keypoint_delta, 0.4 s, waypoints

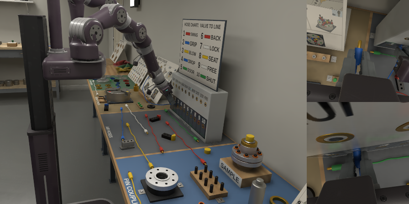R 132 466 1422, 51 84 17, 32 0 -95, 13. L 35 319 1560, 53 83 17, 31 0 -95, 13. Base. Camera 550, 1 31 95, 100 -4 0

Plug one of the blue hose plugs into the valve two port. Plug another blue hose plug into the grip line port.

R500501499495500516505500485 L499500500497499512505499487 B500500500
